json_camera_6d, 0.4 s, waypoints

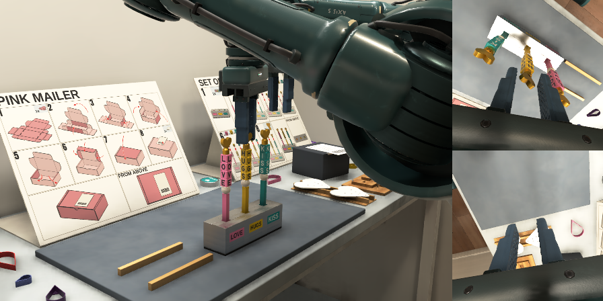R 117 -96 1075, 0 98 22, -75 -15 65, 25. L 35 -27 870, 0 98 21, -36 20 -91, 28. Base. Camera 370, 1 -98 -22
{"right": {"position": [0.117, -0.096, 1.075], "rotation": [-0.663, 0.162, -0.731, -0.749, -0.149, 0.646], "gripper": 0.025}, "left": {"position": [0.035, -0.027, 0.870], "rotation": [0.934, 0.074, -0.349, -0.356, 0.201, -0.912], "gripper": 0.028}, "base": [0.000, 0.000, 0.000]}

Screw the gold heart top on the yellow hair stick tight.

{"right": {"position": [0.118, -0.096, 1.075], "rotation": [-0.663, 0.162, -0.731, -0.749, -0.149, 0.646], "gripper": 0.025}, "left": {"position": [0.035, -0.027, 0.870], "rotation": [0.938, -0.075, 0.339, 0.348, 0.201, -0.916], "gripper": 0.025}, "base": [0.000, 0.000, 0.000]}
